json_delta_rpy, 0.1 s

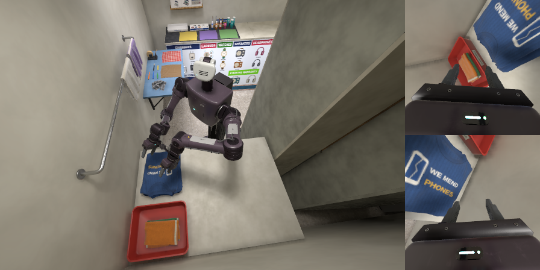R 594 -53 296, 67 0 -75, 75 0 67, 62. L 594 132 295, 67 0 -75, -75 0 -67, 62. Base. Camera 624 507 1212, -37 -37 -85, -69 73 -2

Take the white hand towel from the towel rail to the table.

{"right": {"position": {"x": -0.5, "y": -0.1, "z": 0.2}}, "left": {"position": {"x": -0.5, "y": -0.1, "z": 0.3}}, "base": {"forward": -13.7, "left": -9.2, "turn_left": -2.6}}
